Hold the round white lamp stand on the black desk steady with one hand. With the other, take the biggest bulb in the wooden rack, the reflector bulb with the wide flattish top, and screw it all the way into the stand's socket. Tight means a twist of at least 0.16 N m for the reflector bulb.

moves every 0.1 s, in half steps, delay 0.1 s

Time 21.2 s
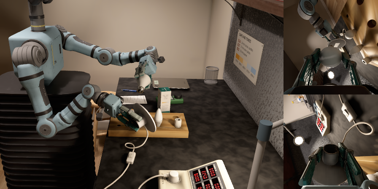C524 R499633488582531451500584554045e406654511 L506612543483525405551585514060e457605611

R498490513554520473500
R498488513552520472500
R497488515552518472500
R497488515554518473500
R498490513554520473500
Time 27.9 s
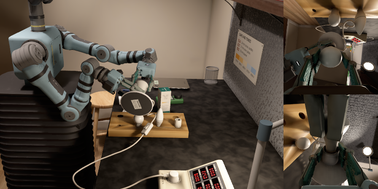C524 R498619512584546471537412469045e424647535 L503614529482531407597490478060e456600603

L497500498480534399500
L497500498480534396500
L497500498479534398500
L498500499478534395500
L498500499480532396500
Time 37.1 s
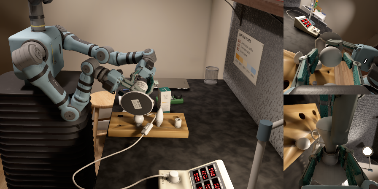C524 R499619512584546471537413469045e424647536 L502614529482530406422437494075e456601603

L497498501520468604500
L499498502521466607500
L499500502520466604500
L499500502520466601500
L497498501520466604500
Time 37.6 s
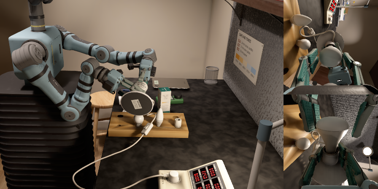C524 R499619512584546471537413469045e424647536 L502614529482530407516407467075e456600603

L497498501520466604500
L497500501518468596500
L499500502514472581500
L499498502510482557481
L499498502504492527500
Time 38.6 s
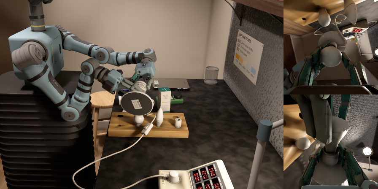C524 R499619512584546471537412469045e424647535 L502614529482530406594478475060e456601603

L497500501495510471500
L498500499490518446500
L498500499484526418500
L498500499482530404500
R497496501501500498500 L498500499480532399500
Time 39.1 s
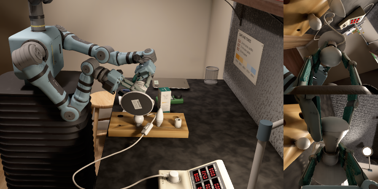C524 R499619512584546471538412470045e424647535 L502614529482530407573441466060e456601603

L500498500479532398500
L500498500479532400500
L500498500478532399500
L500498500478534399500
L498498499476534398500
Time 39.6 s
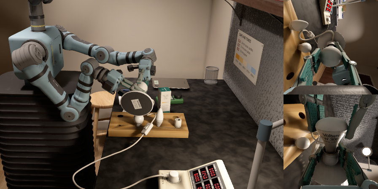C524 R498619512584545471537412470045e424647535 L502614529482532407481406472060e456601603

L497496501477534396500
L496496499479534400500
L496498499479536400500
R501498503500500500500 L494498501478534402500
L494498501481532409500
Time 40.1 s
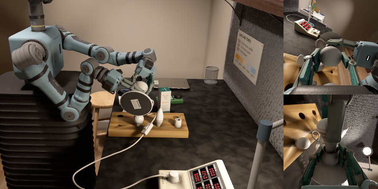C524 R498619512584546471537412469045e424647535 L502614528483531407407463505060e456601603

L493498500483530420500
R500498500 L493498500486526431500
L493498500490520443500
L493500500493514460500
L494500501497510476500
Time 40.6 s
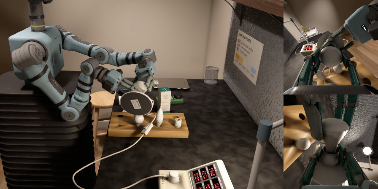C524 R498619512584545471536412468045e424647536 L502614528483530406411535527060e455602603

hold
L497498501499504497500
hold
hold
L494500501
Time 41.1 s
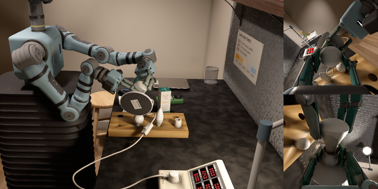C524 R498619512584545471536412469045e424647536 L502614528482530406416545530060e456601603

hold
hold
hold
L496500502501502498524
hold
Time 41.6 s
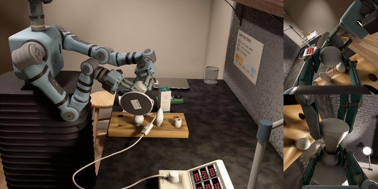C524 R498619512584545471536412469045e424647536 L502614528483530406416545530060e455602603

L497498501
hold
hold
hold
L501494520
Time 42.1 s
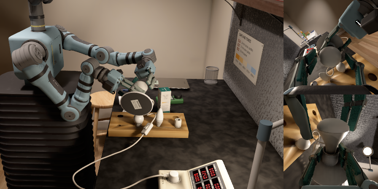C524 R499619512584546472537413469045e424647535 L502614528482530406416545531084e455601603

L509484552
L513476575
L513472583
R497494493488496500500 L509480563
R497488479468490501500 L503490528
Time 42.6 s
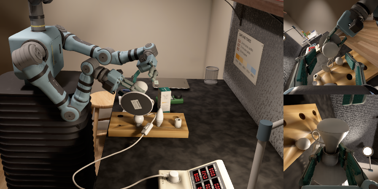C524 R499619512584546472537413469045e424647535 L505609542483531406416545530084e457604610

R497484465452486504500
R496482455440482508500
R496480455431480510500
R496482462431480510500
R496486469432480513500
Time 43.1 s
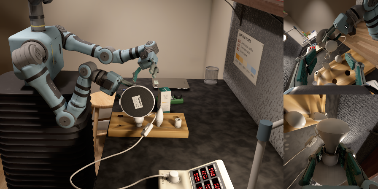C524 R498615502587535465544414524045e421649520 L505608546482530406416545531084e458604612

R499488473432482515500
R499490476434482517500
R500494478431482517500
R499498483433484518500
R499500483434484521500
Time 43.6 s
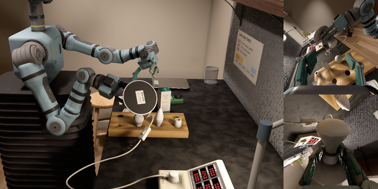C524 R499614495589525462545450574045e416650509 L505608546482530406416545531084e458604612

R500502486434484521500
R500504488434486521500
R500508488432486523500
R502510489434486524500
R501512491436486525500
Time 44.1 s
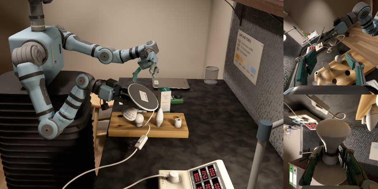C524 R499615491590520461536515592045e411650502 L505608546482530406416545531084e458604612

R499516490435486527500
R499518490435488527500
R500518488433488525500
R500520488434488528500
R500520488435488529500
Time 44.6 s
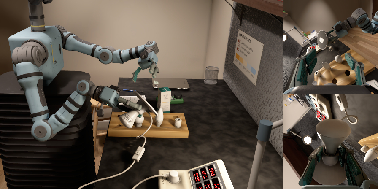C524 R500621488590519461513574566045e405650498 L505608546482530406416545531084e458604612

R499522487435488529500
R499524487435488529500
R498522489436490528500
R498524489435490529500
R498524489437490530500
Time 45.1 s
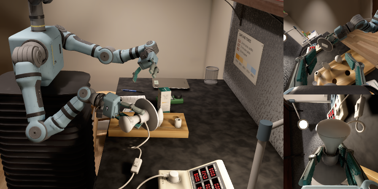C524 R500628484589520459482598510045e401650496 L505608546482530406416545531084e458604612

R498524489439488532500
R496522488438488533500
R496522488438490533500
R496524488438490533500
R498524489438488533500
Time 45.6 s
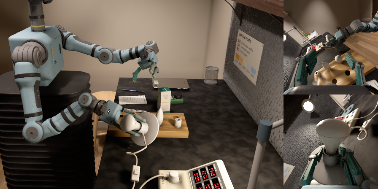C524 R500635480587522455455575451045e398651496 L505608546482530406416545531084e458604612

R498522489439488534500
R498522489439488534500
R499522490442488534500
R499522490448488533500
R497524493463492524500
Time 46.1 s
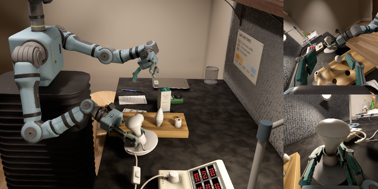C524 R500642477584524451447518417045e396651497 L505608546482530406416545531084e458604612

R498526496483496511500
R498528499
R498528499
R498526499
R498522499
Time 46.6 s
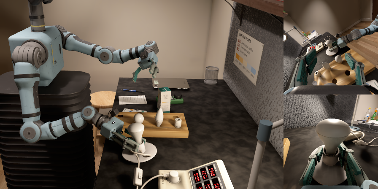C524 R500651475583525450449498414045e394652498 L505608546482530406416545531084e458604612

R496514499
hold
R498504499
hold
hold
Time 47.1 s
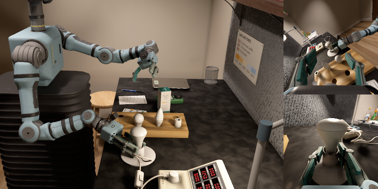C524 R500654475583524450450497414045e393652498 L505608546482530406416545531084e458604612

hold
hold
L502502497
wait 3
R497500501
R492498502
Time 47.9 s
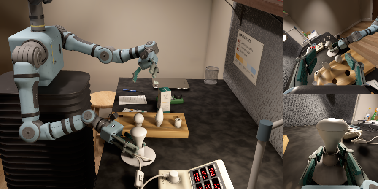C524 R500654475583524450450497414045e393652499 L505608546482530406416545531084e458603612

R486496503
R481494507
R480496508
R481498507
R485502505
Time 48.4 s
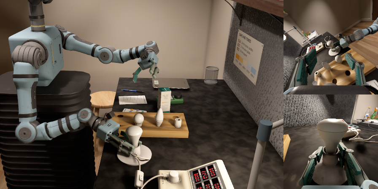C524 R496653476583525451450498414045e390652498 L505609546482530406416545531084e458603612

R491504503
R494504501
hold
hold
hold
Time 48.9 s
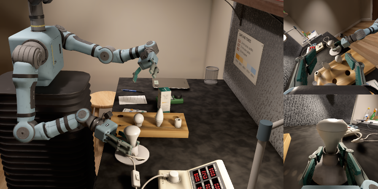C524 R494653477583524450450497414045e388652499 L505609546482530406416545531084e458603612

R500504500503500499540
R500504500503500499540
R500502500503500499540
R500500500500500500533
hold
hold
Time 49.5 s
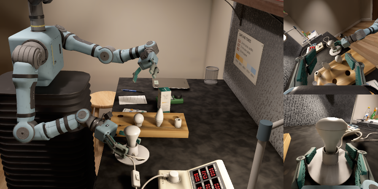C524 R494654477583524451450497414090e387652499 L505609546482530406416545531084e458603612

R496486502
R492462504
R488436507
R485414509
R483402511
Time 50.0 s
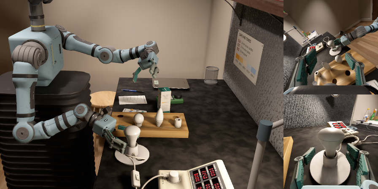C524 R492646478584525451450497414090e388652496 L505609546482530406416545531084e458603612

R483400511
R485410509
R488422507
R492448504
R496476502
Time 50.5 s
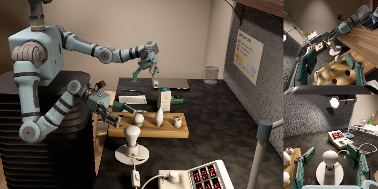C524 R488622481584525451450498413090e399648489 L505609546482530406416545531084e458603612

hold
hold
hold
R502506479511512502460
R504514457522526503460
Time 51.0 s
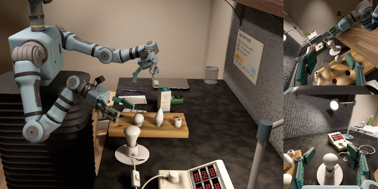C524 R487619480583525450449498414090e402647489 L505609546482530406416545531084e458603612

R507524435536542500460
R507530421550556497460
R507528416556562491500
R508524422556560487500
R513524425558558481500
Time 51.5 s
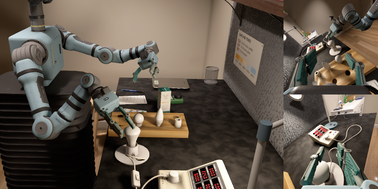C524 R490626461557548433418530451039e414640484 L505609546482530406416545531084e458603612

R517524430557556475500
R518526433559554472500
R516528439559552472500
R515526445562552471500
R512524453560552470500
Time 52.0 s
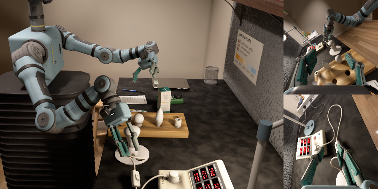C524 R495634443538573443421558521039e422627474 L505609546482530406416545531084e458603612

R506522461561554473500
R504518469559554476500
R503514478559554479500
R502510487559554483500
R501508496561556487500
